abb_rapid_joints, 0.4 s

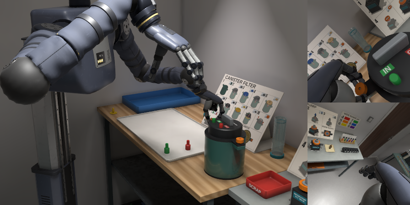R joints 75 68 -43 129 -105 99 -128, 448 -279 1361, 0 0 -100, 100 0 0, 96, tips 15 -12 123, 21 106 124, 4 106 125, -13 107 122, -28 104 102. L joints 4 46 -21 120 10 -85 66, 458 335 1035, 0 1 -100, -84 -54 0, 20, tips 15 -28 124, 24 -63 126, 6 -63 125, -9 -40 59, -21 -40 54. Torso joints 922. Base. Camera 667 -1116 1578, -30 91 -31, 95 31 -1
T_ROB_R: MoveAbsJ [74.9,67.6,-42.8,129.0,-105.3,98.8,-127.5], vmax, fine, tool0;
T_ROB_R: g_MoveTo 96.0;
T_ROB_R: Set_thumb [14.9,-12.0,123.1];
T_ROB_R: Set_index [21.1,105.6,124.2];
T_ROB_R: Set_middle [3.9,106.3,125.3];
T_ROB_R: Set_ring [-12.6,106.7,121.6];
T_ROB_R: Set_little [-28.1,104.4,102.2];
T_ROB_L: MoveAbsJ [3.6,46.0,-20.9,119.7,10.4,-85.4,66.4], vmax, fine, tool0;
T_ROB_L: g_MoveTo 19.7;
T_ROB_L: Set_thumb [14.8,-28.2,124.2];
T_ROB_L: Set_index [24.3,-62.6,125.6];
T_ROB_L: Set_middle [6.1,-63.3,125.0];
T_ROB_L: Set_ring [-9.5,-39.8,59.4];
T_ROB_L: Set_little [-21.1,-39.7,53.9];
Set_torso [922.2];
Set_base [0.0,0.0,0.0];

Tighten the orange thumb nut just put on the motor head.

T_ROB_R: MoveAbsJ [74.9,67.7,-42.8,129.1,-105.3,98.9,-127.5], vmax, fine, tool0;
T_ROB_L: MoveAbsJ [0.1,62.7,-21.1,117.2,35.1,-54.5,36.3], vmax, fine, tool0;
T_ROB_L: g_MoveTo 5.0;
T_ROB_L: Set_thumb [15.2,-45.2,119.2];
T_ROB_L: Set_index [22.1,-53.1,122.8];
T_ROB_L: Set_middle [5.9,-56.6,122.5];
T_ROB_L: Set_ring [-9.5,-40.8,57.4];
T_ROB_L: Set_little [-21.1,-40.7,51.9];
